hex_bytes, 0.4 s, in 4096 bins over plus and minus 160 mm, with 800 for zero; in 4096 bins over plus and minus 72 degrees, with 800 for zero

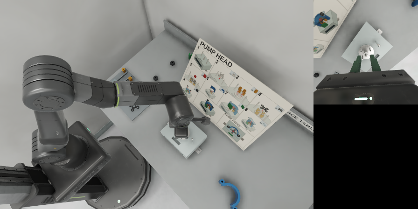R -18 824 224, 0 100 0, -4 0 -100, 28. Camera 941, -14 91 38, 99 15 0

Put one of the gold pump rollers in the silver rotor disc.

5C55AB69980080395BB8D
